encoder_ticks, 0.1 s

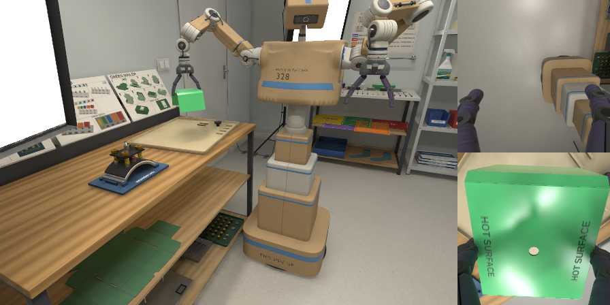R joints -2 134 -14 107 -58 36 -24, 271 -546 251, 0 0 -100, -74 67 0, 126, tips 0 -74 145, 0 71 146. L joints 143 35 -134 100 -74 38 -125, 389 332 284, 0 0 -100, 0 -100 0, 126, tips 0 75 146, 0 -74 147. Torso joints 505. Base. Camera 1469 292 485, -83 -41 -38, -44 90 -2
2021,3571,1888,3269,1387,2458,1771,126,0,-74,145,0,71,146,3671,2447,527,3189,1206,2477,621,126,0,75,146,0,-74,147,505,0,0,2048

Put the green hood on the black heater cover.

1912,3575,2028,3221,1366,2473,2037,113,0,-27,150,0,5,144,3673,2448,527,3191,1206,2477,621,126,0,75,146,0,-74,147,505,0,0,2048
